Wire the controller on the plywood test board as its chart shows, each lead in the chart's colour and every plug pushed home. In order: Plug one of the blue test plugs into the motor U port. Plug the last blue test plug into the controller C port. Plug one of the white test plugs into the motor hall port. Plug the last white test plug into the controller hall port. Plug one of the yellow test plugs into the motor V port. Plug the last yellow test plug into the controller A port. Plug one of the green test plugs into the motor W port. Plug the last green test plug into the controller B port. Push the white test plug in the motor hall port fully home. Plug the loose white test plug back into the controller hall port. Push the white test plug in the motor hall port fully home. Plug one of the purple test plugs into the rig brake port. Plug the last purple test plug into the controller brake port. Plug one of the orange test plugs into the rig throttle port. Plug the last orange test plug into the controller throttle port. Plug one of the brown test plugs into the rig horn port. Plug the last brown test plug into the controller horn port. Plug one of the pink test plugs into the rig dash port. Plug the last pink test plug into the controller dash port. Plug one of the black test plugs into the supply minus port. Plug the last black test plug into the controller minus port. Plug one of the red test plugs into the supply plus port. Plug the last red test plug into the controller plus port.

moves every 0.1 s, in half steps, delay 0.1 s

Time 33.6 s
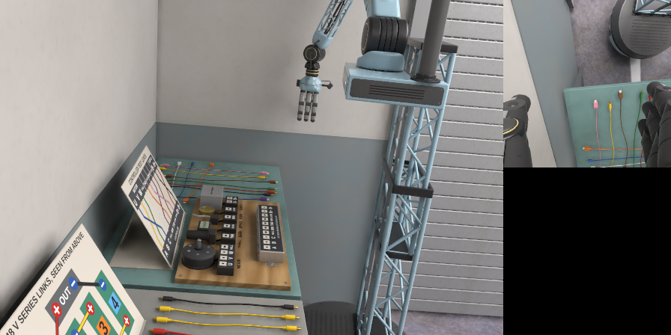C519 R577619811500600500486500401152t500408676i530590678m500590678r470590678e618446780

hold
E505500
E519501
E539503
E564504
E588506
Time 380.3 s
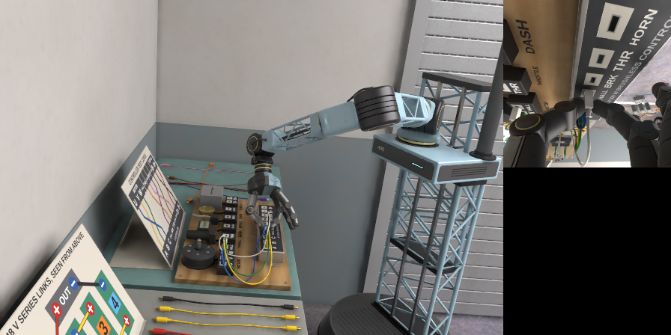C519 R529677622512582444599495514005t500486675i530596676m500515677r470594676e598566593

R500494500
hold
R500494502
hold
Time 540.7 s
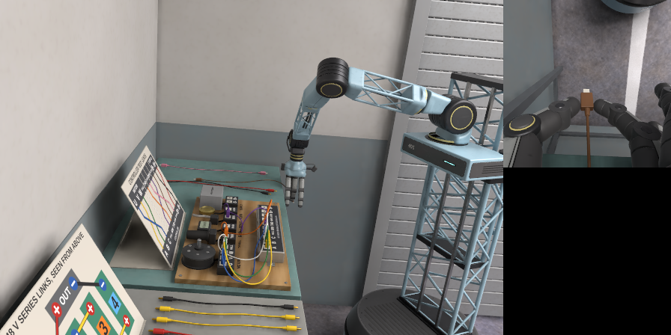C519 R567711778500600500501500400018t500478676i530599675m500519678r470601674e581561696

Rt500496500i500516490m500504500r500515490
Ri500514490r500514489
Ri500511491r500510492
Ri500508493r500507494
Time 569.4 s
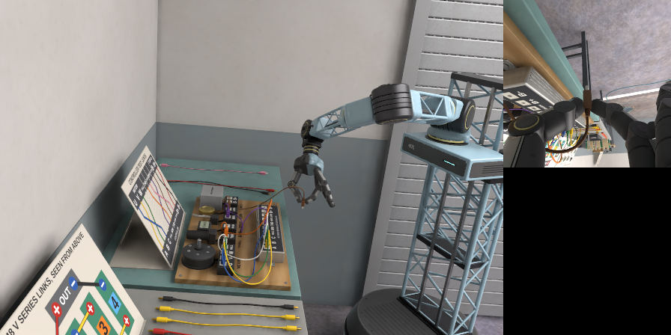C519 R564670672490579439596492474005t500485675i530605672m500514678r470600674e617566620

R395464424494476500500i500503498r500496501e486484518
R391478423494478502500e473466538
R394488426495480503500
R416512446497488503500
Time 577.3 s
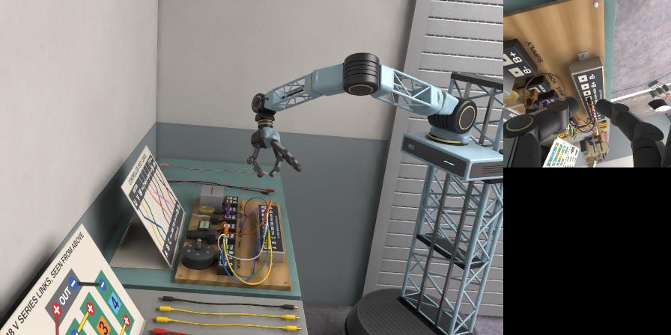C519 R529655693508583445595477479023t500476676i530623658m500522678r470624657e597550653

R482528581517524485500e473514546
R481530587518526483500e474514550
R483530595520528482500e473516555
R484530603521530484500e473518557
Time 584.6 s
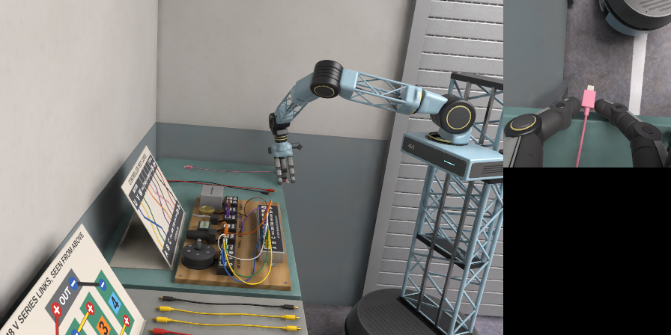C519 R558698805517598496505495400016t500480676i530624657m500520678r470625657e580565718

R502496499t500509496i500497503m500486494r500497503
R508478498500502494500t500517492i500494505m500473487r500493506
R515456496501504487500t500522489i500493506m500465482r500493506
R524428496500504484500i500492506r500492506
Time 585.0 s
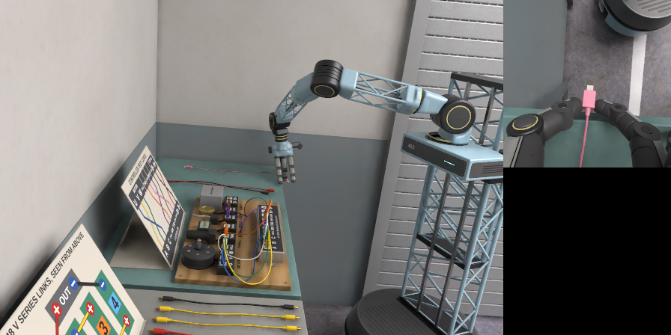C519 R558697805518598496505495400013t500482676i530623658m500519678r470624658e580565717

R531404498500504484500t500521490i500492506m500466482r500492506e508458481
R533384500501504487500i500492506r500492506e515434478
R535372499i500492505m500465482r500492505
R535366501501500498500i500492505r500492505
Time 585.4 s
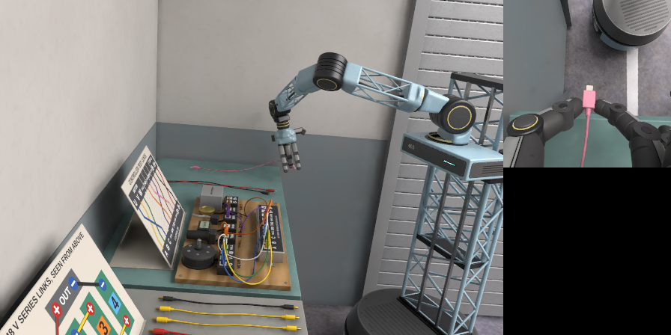C519 R565677805529596496501495400011t500483675i530613666m500518677r470613667e582555712

R535364501502500499500i500492505r500492505
R536364503i500492505r500492505
R535364501500500500500i500492504r500492504
R536366503500500500500i500493504r500495502
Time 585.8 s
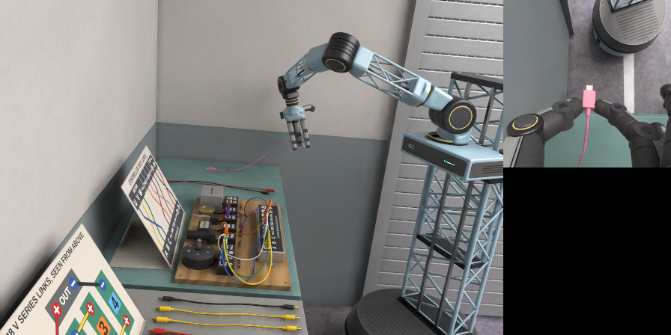C519 R572648805528596497501497400011t500483675i530603672m500518677r470603672e588536706

R535366501
R536366503502500499500i500496502r500496502
R534364504e550426485
R535364501
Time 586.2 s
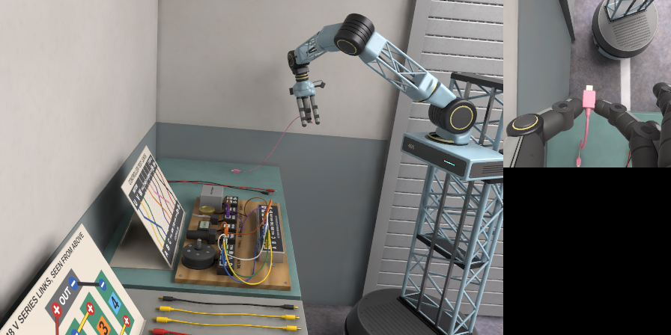C519 R580620805527596498501498400011t500483675i530597676m500518677r470598675e598519701

R535364501500502500500
R535366499502502499500
R535376491502500499500
R532424457501500498500
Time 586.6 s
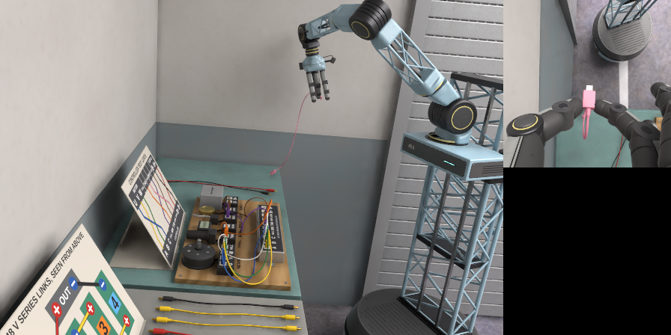C519 R587591806526597499500499400011t500483675i530595677m500518677r470594677e609505698

R524484426501500496500
R508548413500500494500
R496596422
R491620432498500494500
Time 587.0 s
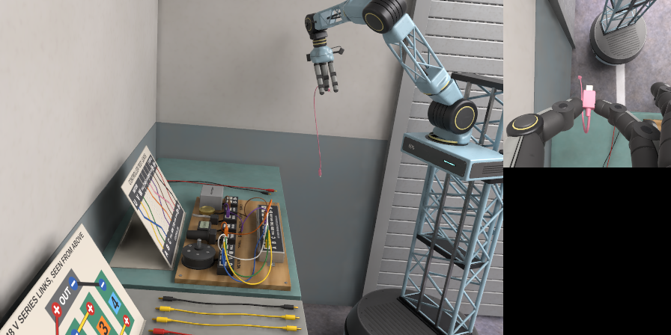C519 R592585792527596501500500400011t500483675i530595676m500518677r470594677e616500686

R490618437e477538460
R491602442499500498500e483532467
R494584454
R495564466500500500500
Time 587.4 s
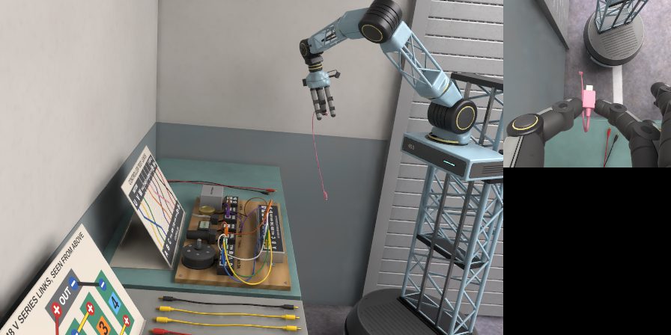C519 R590610779530595500500500400011t500483675i530595676m500518677r470594677e611508677

R496544476
R498522486
hold
hold
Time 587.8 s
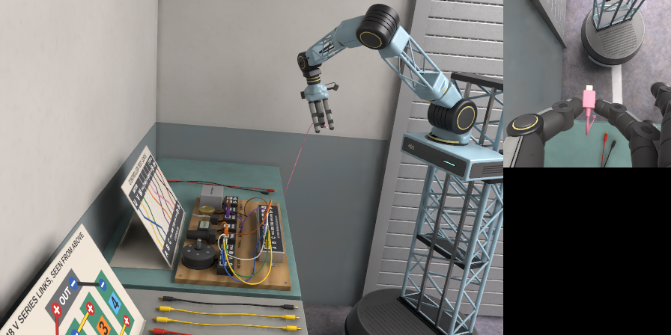C519 R589620773530595500500500400011t500483675i530595676m500518677r470594677e609512673

hold
hold
hold
hold
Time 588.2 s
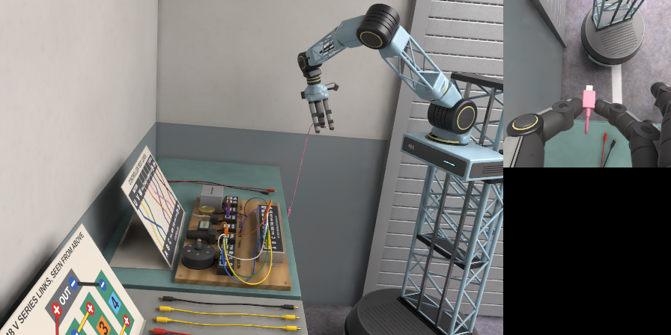C519 R589620773530595500500500400011t500483675i530595676m500518677r470594677e609512673

hold
hold
hold
hold
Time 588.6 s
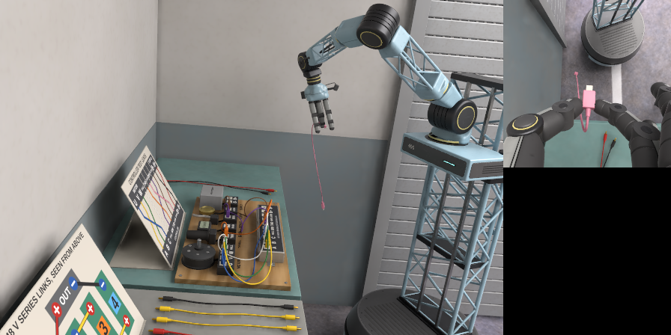C519 R590620773530595500500500400011t500483675i530595676m500518677r470594677e609512673

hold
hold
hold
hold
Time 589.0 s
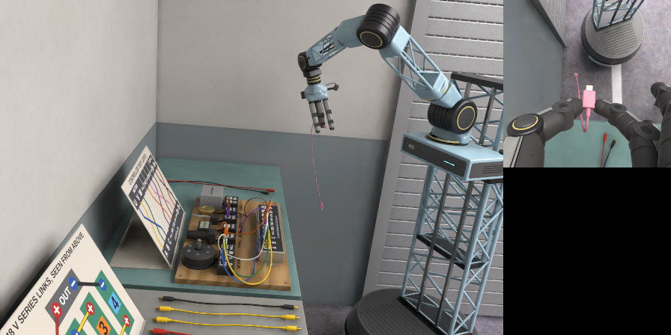C519 R590620773530595500500500400011t500483675i530595676m500518677r470594677e609512673

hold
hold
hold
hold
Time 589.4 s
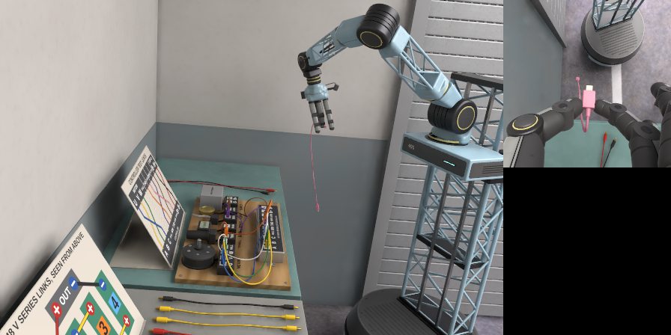C519 R590620773530595500500500400011t500483675i530595676m500518677r470594677e609512673

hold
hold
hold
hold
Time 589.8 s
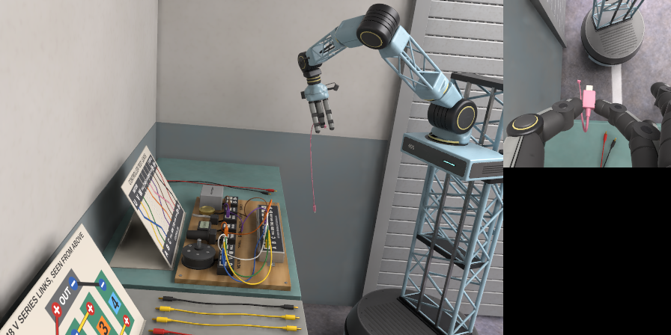C519 R590620773530595500500500400011t500483675i530595676m500518677r470594677e609512673

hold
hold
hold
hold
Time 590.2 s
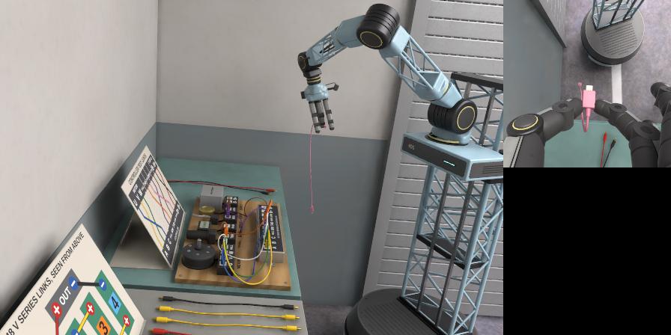C519 R590620773530595500500500400011t500483675i530595676m500518677r470594677e609512673

R498502478
R498502451
R498502420
R496504398
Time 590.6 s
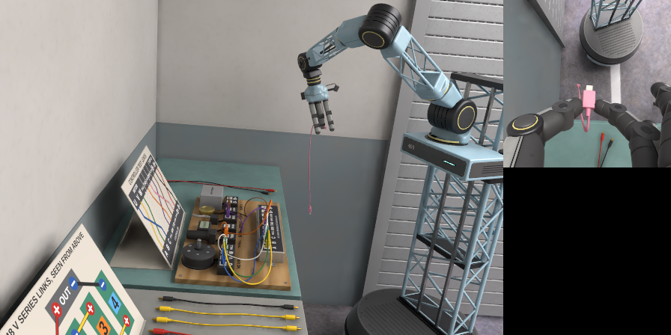C519 R589621769530595500500500400011t500483675i530595676m500518677r470594677e611511669

R495506379498500501500t500520491m500464481
R495506369499500502500
R496506365
R495506363
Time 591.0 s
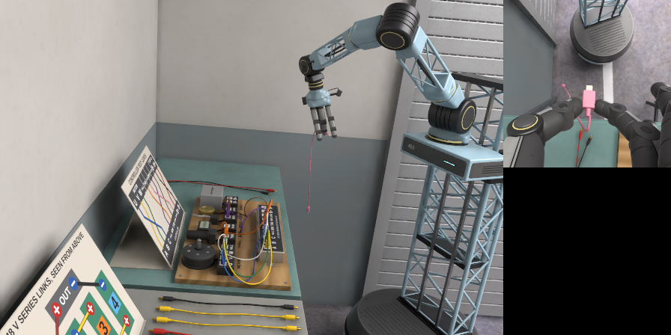C519 R588622744529596500500500400011t500483675i530595676m500518677r470594677e623510652

R493506363498500501500e571494430
R495508363
R496506365498500501500
R491508364499500502500
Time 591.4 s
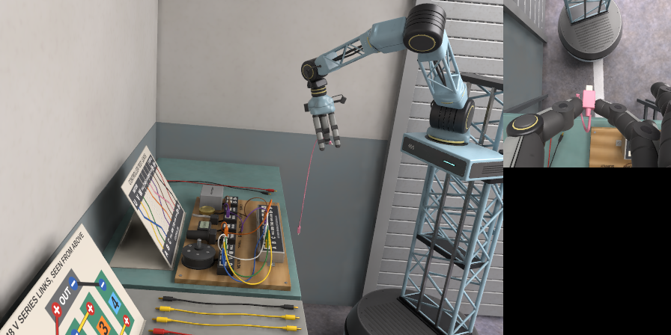C519 R587623714528596501500501400011t500483675i530595676m500518677r470594677e638509635

R480512367498500507500
R467514372497500511500
R447520384497500519500
R425528395498500525500
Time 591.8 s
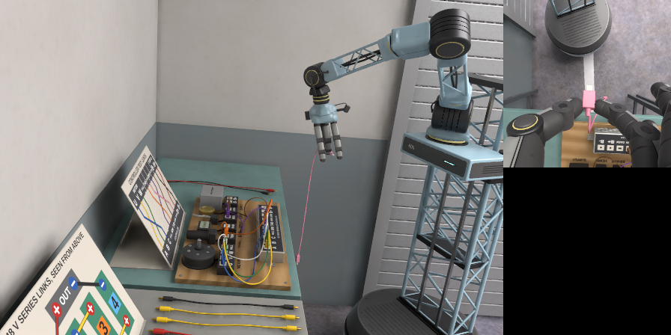C519 R583626686523597501501501400011t500483675i530595676m500518677r470594677e652512622

R408534410498500532500
R395538424497500538500
R390538436498500540500
R389542440498498540500
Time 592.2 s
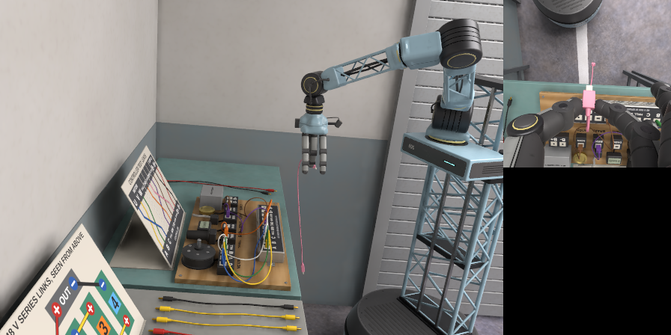C519 R564633666502600501500501400011t500483675i530595676m500518677r470594677e657519615

R386544443498498542500
R386548445499498544500
R387548449499498544500
R386548449498496542500
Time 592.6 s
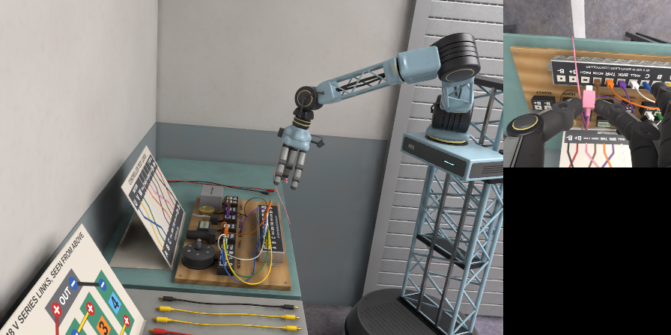C519 R539642653475597501501501400011t500483675i530595676m500518677r470594677e654529609

R384550452498496542500e471564483
R386552451499498544500e470574481
R388554451500498541500t500521490m500466483e470584481
R393558455500496539500e462584489
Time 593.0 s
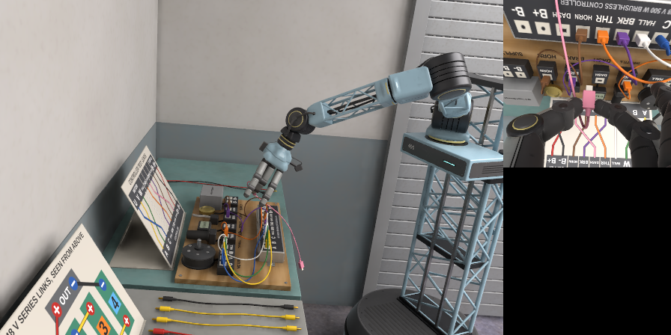C519 R514653641449586500503501400011t500483675i530595676m500518677r470594677e648543605

R424570470499496529500e464576495
R459576486500498516500
R483566496500500508500
R494550502
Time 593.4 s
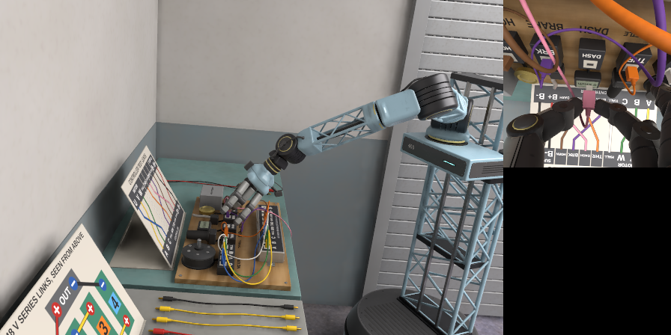C519 R498667634434575499504502400011t500483675i530595676m500518677r470594677e641558604

R497528505
R499510504
R501500502499498502500
hold
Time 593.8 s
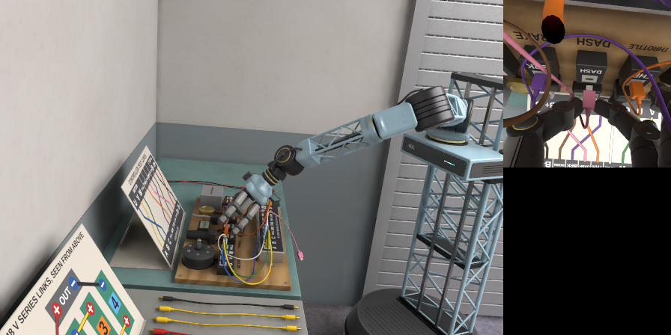C519 R497674634432574499503502400011t500483675i530595676m500518677r470594677e640565603

hold
R498500501
hold
hold
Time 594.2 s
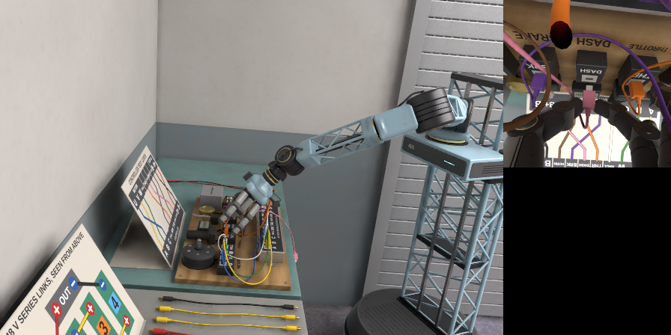C519 R497674634432573499504502400011t500483675i530595676m500518677r470594677e640566602

Ri500505498r500505497
Ri500514492r500514493
Rr500514492
Ri500510494
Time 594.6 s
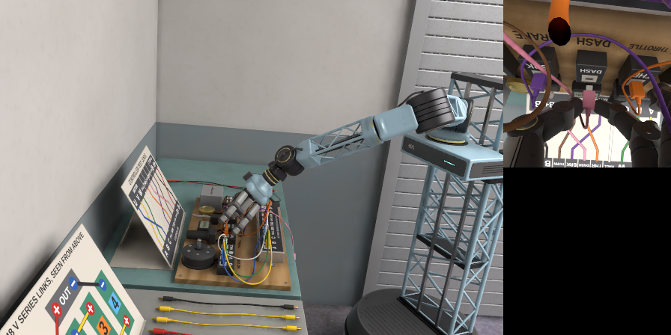C519 R497674634432573499504502400011t500483675i530597676m500518677r470597676e640566602

hold
hold
hold
hold
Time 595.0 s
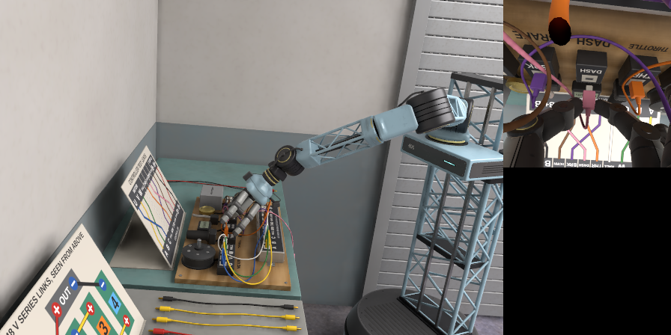C519 R497674634432573499504502400011t500483675i530609668m500518677r470609669e640566602

hold
R499504502498502499500
R499510504495504497500
R499512504493504498500
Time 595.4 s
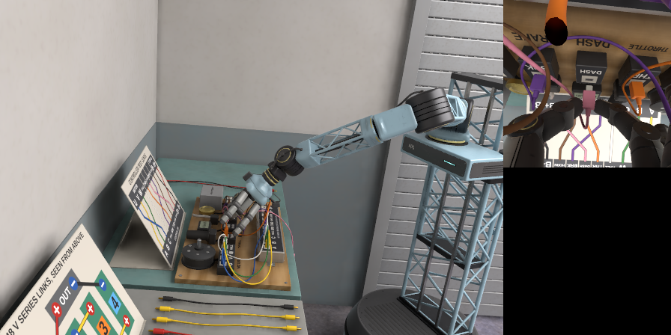C519 R497675634432573498503501400011t500483675i530609668m500518677r470609668e640566603

R501512502
R501510502
R500510500
R500510500
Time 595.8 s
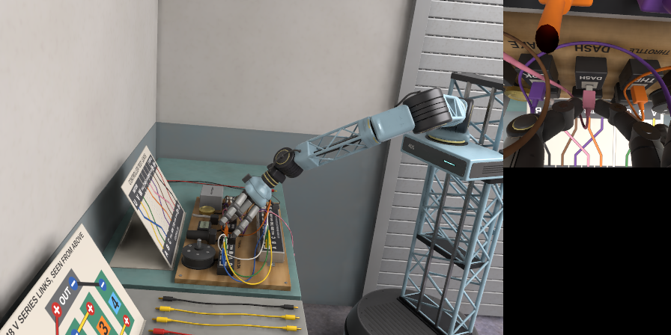C519 R497677634433574498502498400011t500483675i530609668m500518677r470609668e638567603

R500508500
R500508500
hold
hold
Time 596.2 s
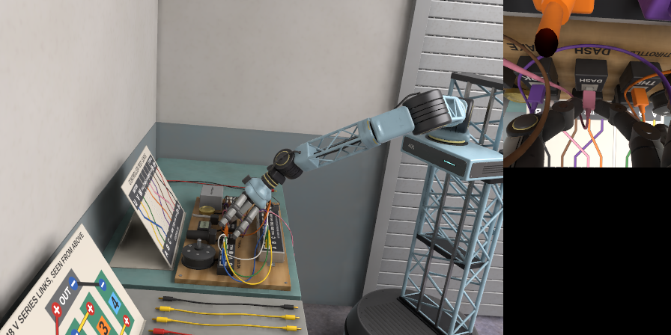C519 R497678634433574498502498400011t500483675i530609668m500518677r470609668e638568603

hold
R499510502
R499516502
R500520500
R500522500
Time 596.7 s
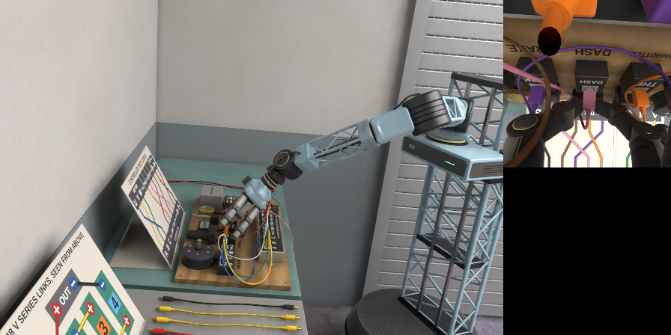C519 R497679634432574497502498400011t500484675i530609668m500518677r470609668e638569603

R500524500
R501520502
hold
R498520501
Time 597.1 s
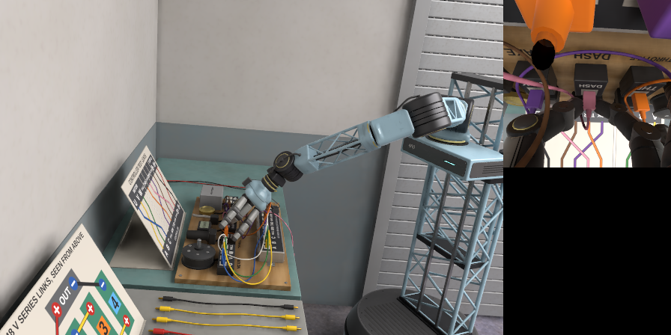C519 R497680634432573497502498400011t500484674i530609668m500518677r470609668e638570603

Re499518498
hold
hold
R499510502
